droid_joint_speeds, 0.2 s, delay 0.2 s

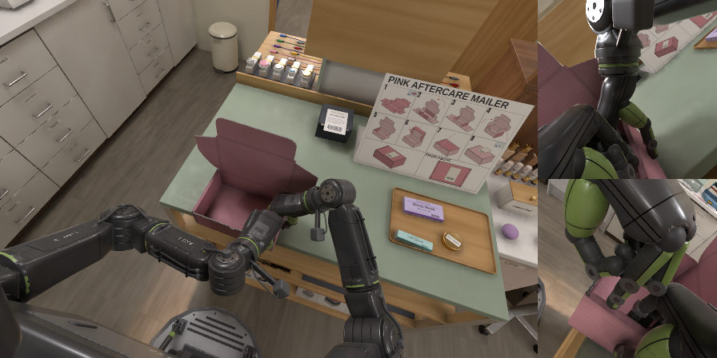R joints 40 32 -36 90 81 -89 -54, 451 -137 890, -8 1 -100, -1 100 1, 5, tips 15 37 123, 21 57 125, 4 57 124, -12 57 120, -27 56 109. L joints 47 0 -81 110 -9 -99 72, 406 -130 941, 35 -7 -93, -92 18 -36, 0, tips 21 -44 80, 18 -48 125, 6 -43 75, -10 -41 66, -22 -39 60. Torso joints 455. Base. Camera 146 -167 1580, 54 13 -83, 32 -95 5

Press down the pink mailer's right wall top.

[0.01, -0.01, 0.00, -0.03, 0.00, 0.00, -0.01, 1.00, 0.000, 0.000, 0.000, 0.000, 0.000, 0.000, 0.000, 0.000, 0.000, 0.000, 0.000, 0.000, 0.000, 0.000, 0.000, -0.03, 0.03, -0.01, -0.03, -0.02, 0.06, 0.02, 1.00, 0.000, 0.000, 0.000, 0.000, 0.000, 0.000, 0.000, 0.000, 0.000, 0.000, 0.000, 0.000, 0.000, 0.000, 0.000, -0.001, 0.000, 0.000, 0.00]
